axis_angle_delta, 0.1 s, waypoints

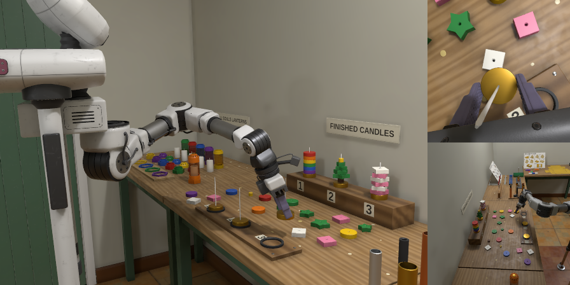R 724 -127 83, 36 -8 -93, -21 -98 0, 50. Base. Camera 161 -1128 483, 32 93 -17, 94 -33 -3

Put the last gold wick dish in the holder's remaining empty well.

position: -1.7 -4.1 0.5; rotation: -0.14 0.03 0.99 0.6; gripper: 4.4
base: 0.0 0.0 0.0
